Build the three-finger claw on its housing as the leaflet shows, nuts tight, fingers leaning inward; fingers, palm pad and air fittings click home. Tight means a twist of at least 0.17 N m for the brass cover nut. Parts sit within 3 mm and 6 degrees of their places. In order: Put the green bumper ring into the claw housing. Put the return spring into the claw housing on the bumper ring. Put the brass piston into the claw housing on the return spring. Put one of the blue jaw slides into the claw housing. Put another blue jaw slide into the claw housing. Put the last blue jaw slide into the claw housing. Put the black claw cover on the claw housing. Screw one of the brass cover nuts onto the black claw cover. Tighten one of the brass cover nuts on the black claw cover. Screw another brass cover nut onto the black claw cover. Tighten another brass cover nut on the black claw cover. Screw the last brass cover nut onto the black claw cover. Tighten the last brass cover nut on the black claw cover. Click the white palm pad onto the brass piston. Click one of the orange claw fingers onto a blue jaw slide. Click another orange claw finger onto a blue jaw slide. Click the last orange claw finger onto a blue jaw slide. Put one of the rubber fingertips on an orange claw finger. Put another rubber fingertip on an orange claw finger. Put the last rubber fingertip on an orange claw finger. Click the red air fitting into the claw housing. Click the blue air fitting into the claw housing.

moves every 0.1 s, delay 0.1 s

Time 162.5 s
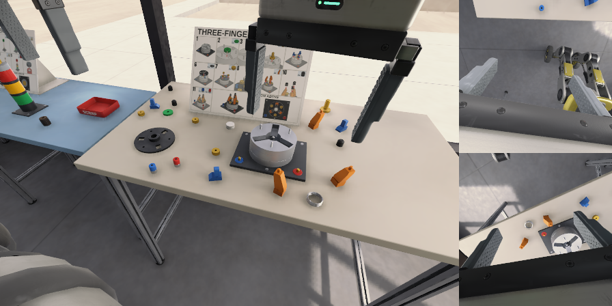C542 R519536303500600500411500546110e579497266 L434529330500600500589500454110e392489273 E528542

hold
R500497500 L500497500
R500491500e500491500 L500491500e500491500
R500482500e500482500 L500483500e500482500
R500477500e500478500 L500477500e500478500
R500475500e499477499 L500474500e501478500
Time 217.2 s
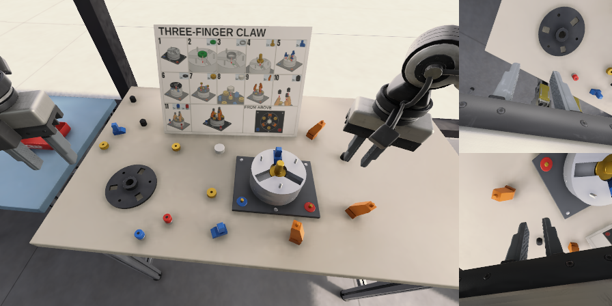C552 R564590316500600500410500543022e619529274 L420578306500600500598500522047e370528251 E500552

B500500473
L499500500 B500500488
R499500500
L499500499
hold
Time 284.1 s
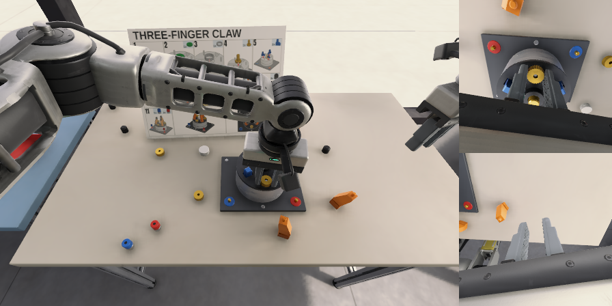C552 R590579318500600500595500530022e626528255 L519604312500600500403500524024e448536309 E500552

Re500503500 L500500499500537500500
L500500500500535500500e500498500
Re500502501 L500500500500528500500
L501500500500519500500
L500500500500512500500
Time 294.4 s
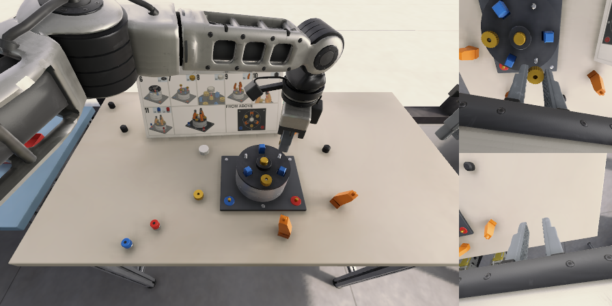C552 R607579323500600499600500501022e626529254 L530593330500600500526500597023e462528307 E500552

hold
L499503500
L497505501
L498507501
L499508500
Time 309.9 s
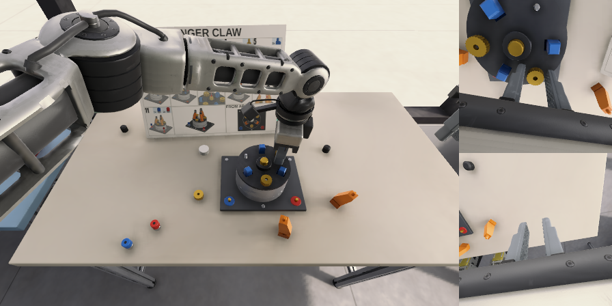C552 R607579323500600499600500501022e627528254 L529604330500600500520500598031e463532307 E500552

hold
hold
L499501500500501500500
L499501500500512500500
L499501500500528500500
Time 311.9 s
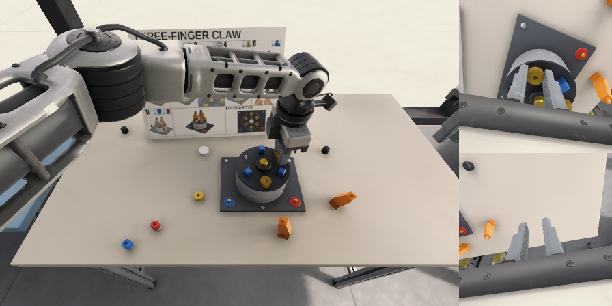C552 R607580323500600499600500501022e626528254 L529605330501600500503500400024e462535307 E500552

L496501500500557501500
L496501501501557501500
L496501501501557501500e499499500
L496501501501557501500e501497501
L497501501501557501500e499499500
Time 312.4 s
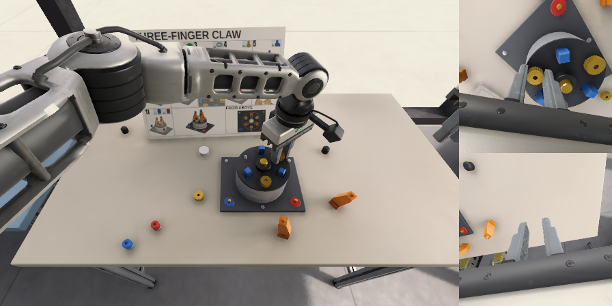C552 R607580323500600499600500501022e626529254 L529605329501600500413501450024e462536307 E500552

L497501502501557501500
L497501502500557501500
L498501502500557501500e499499499
L498501502501557501500
L498501501501548500500
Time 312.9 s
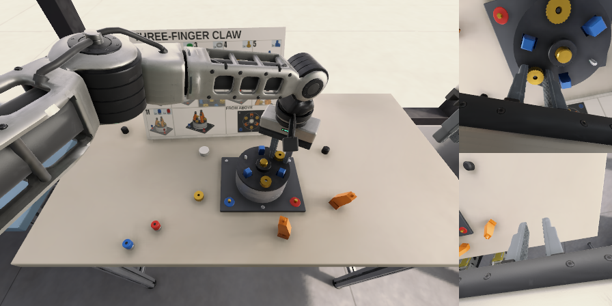C552 R607580323500600499600500501022e626529254 L529605330500600500415500553024e462537307 E500552

L499501501500535500500
L499501501500520501500
hold
hold
L499501501500501500510
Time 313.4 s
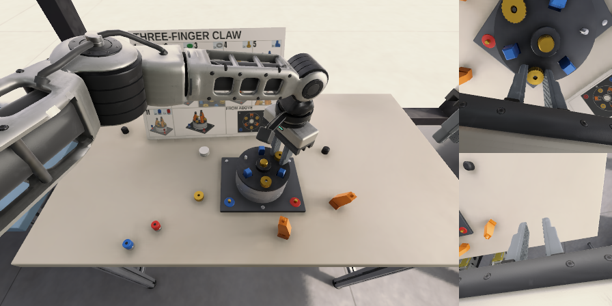C552 R607580323500600499600500501022e627529254 L529605330500600500447500585024e462537307 E500552

L499501501500501500508
hold
hold
L501499499500499500500
L500500500500487500500
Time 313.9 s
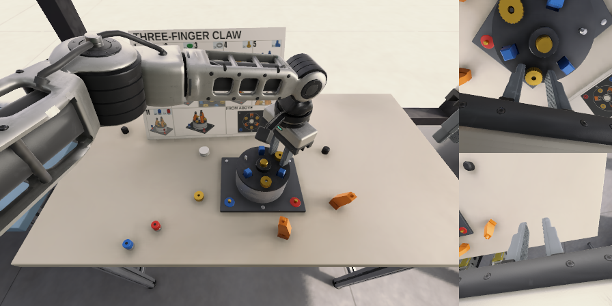C552 R607580323500600499600500501022e627529254 L529606330500600500447500585032e462537307 E500552

L500500500500472500500e502496501
L500500500500459500500
L501499500501449500500
L500499500500445500500
L500501499500444500500e502500500
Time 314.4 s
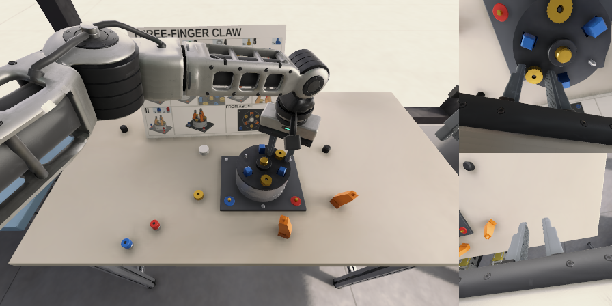C552 R607579323500600499600500501022e626528254 L529604330500600500409500541032e462535307 E500552

L499501500500443500500
L500500500500443500500e501498500
L500500500500443500500
L500499500500444500500
L500500500500444500500e501498500
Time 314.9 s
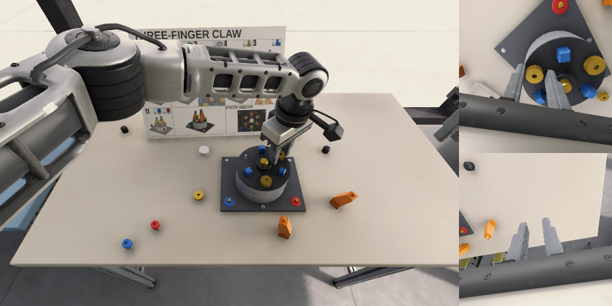C552 R607579323500600499600500501022e627528254 L529605330500600500421500438032e462535307 E500552

L500500500500443500500
L500500500500443500500
L500500500500444500500e501499500
L500500501500444500500
L500500500500443500500
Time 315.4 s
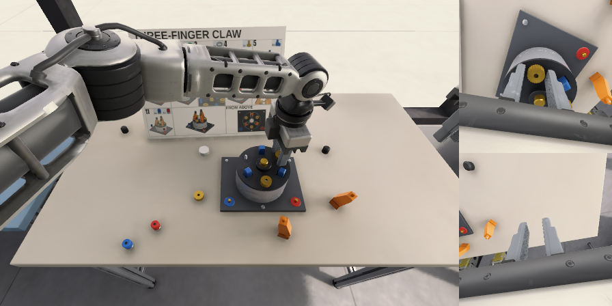C552 R607580323500600499600500501022e627529254 L529605330500600500517500401032e462535307 E500552

L499500500500443500500e499497500
L500500500500444500500
L501500500500444500500
L500500500500443500500e500499500
L499500500500443500500
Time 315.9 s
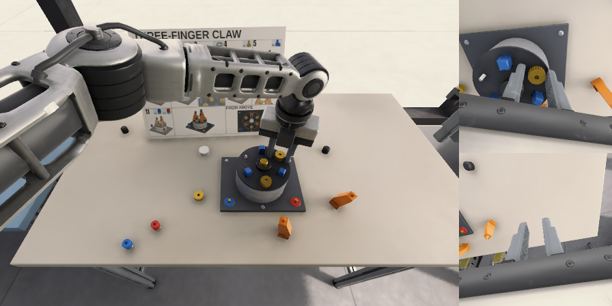C552 R607580323500600499600500501022e627528254 L529605330500600500598500480032e462535307 E500552

L500500500500444500500
L500500500500444500500e501498500
L500500500500444500500
L500500500501443500500
L500500500501444500500e500497500
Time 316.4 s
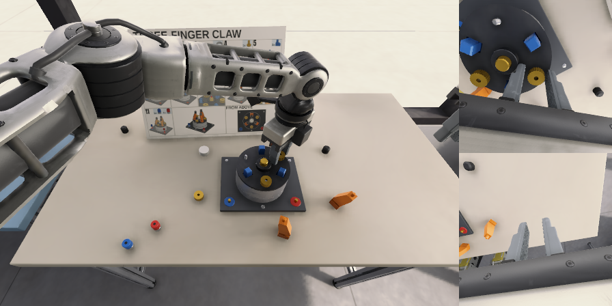C552 R607580323500600499600500501022e627528254 L529605330500600500564500577032e462534307 E500552

L500500500500453500500
L500500500500465500468
L500500500500480500500
L500500500
hold
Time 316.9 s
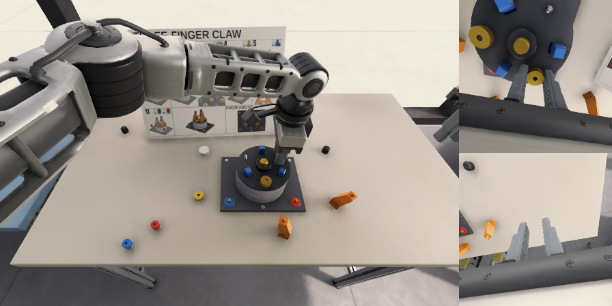C552 R607580323500600499600500501022e627529254 L529605330499600500503500600024e462534307 E500552

L500500500500501500500
L500500500500513500500
L500500500500528500500
L500500500500541500500e500497500
L500500499500551500500
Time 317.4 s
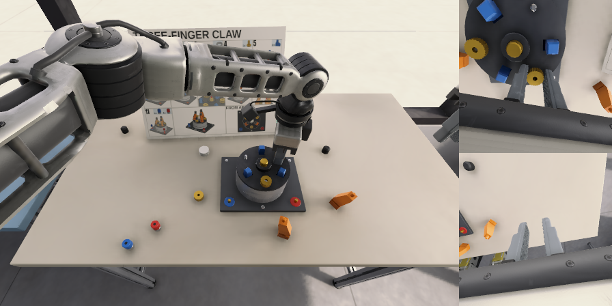C552 R607580323500600499600500501022e627529254 L529605330499600500524500597024e462534307 E500552

L500500499500556500500
L500500499499557500500
L499500498499557500500e498500500
L499500498499557500500
L498500498499556501500
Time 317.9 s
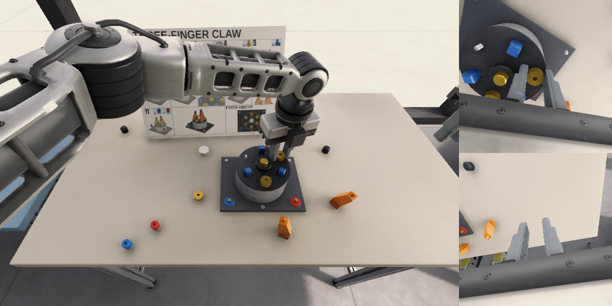C552 R607580323500600499600500501022e626528253 L529605330500600501596500529024e462534307 E500552

L498500498500556501500e499500500
L497500498500557501500
L497500498499557501500
L496500498499557501500e499499500
L496500498500557501500
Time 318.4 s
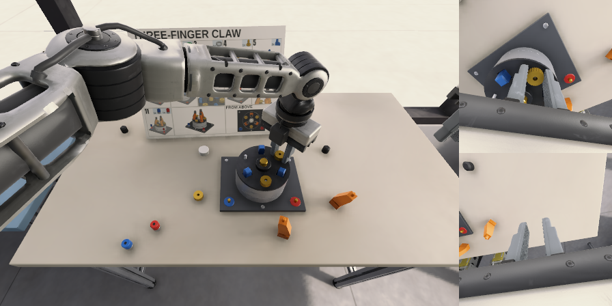C552 R607580323500600499600500501022e626529253 L529605330501600500562500422024e462535307 E500552

L496500499500556502500
L495500499500556502500
L496500500500557501500e500500501
L497500500500557501500e499498500
L497500500500556501500
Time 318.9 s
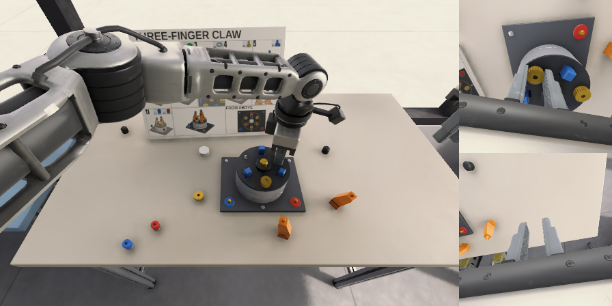C552 R607580323500600499600500501022e626528254 L529605330501600500459500409023e462536307 E500552

L497500500500556501500
L497500500501557501500e501499501
L498500500501557501500
L498500500500556501500
L498500500500556501500e500500500
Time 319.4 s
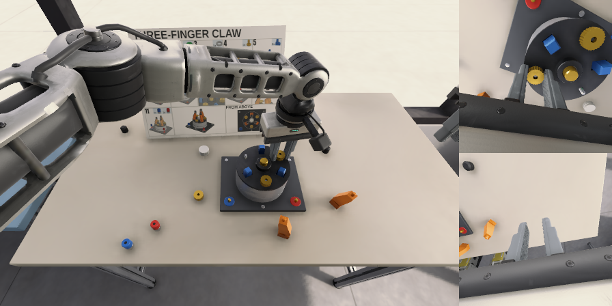C552 R607580323500600499600500501022e626528254 L529605330500600500402500482023e462536307 E500552

L498500500500557500500
L498500500500556500500e498499500
L498500500500547501500
L498500500500535501500
L498500500500520500500
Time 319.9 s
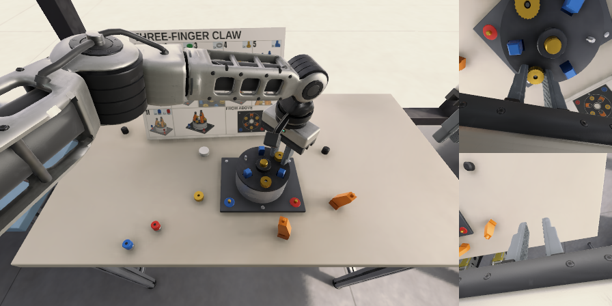C552 R607580323500600499600500501022e626529254 L529606330500600500438500579023e462537307 E500552

hold
hold
L500500500500500500500
hold
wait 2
L499500500500500500510
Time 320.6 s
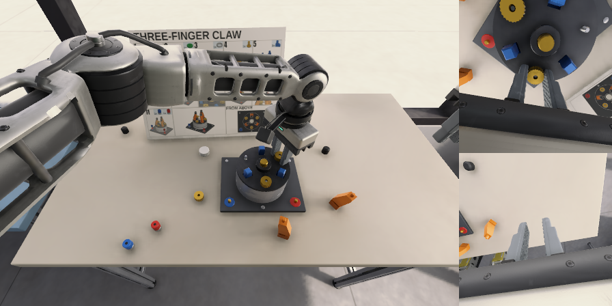C552 R607580323500600499600500501022e627529254 L529606330500600500448500586023e462537307 E500552

L499500500500500500508
L500500500
L500500500500490500500
L499500500500477501500
L499500500500464501500
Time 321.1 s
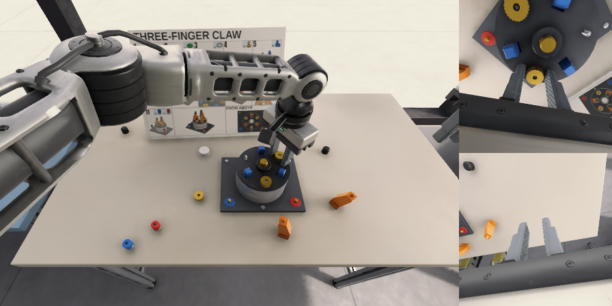C552 R607580323500600499600500501022e627529254 L529606330500600500439500579031e462537307 E500552

L500500500500454500500e500498500
L500500500500450500500
L500499500500449500500
L500500500500448500500
L499500500501448500500e500498501
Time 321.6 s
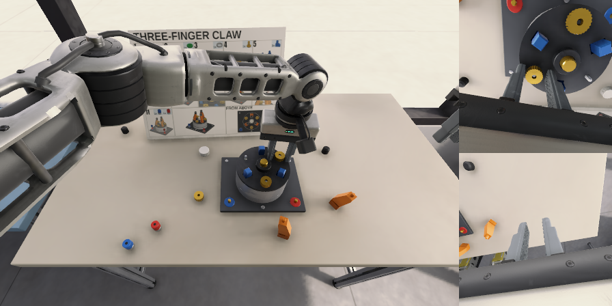C552 R607580323500600499600500501022e627529254 L529605330500600500400500502031e462537307 E500552

L500500500501448500500
L500500500500448500500
L500500500500447500500e499499499
L500500500500447500500
L500500500500448500500
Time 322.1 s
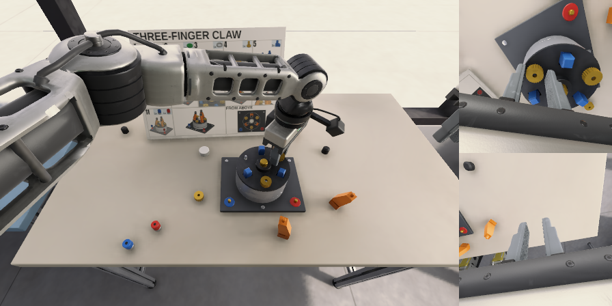C552 R607580323500600499600500501022e627529254 L529606330500600501445500417031e462538307 E500552

L500501500500448500500e499500500
L500500500500448500500
L500499500500448500500
L500500500500448500500e501498500
L500500500500448500500
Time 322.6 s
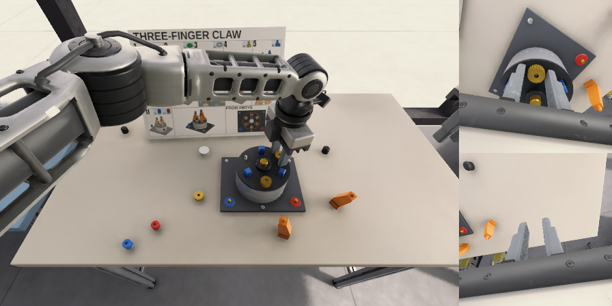C552 R607580323500600499600500501022e627529254 L529605330500600500540500408031e462537307 E500552

L501500500500448500500
L500500500500448500500
L500500500500455500500e500498500
L499500500500466500468
L500500500500479500500
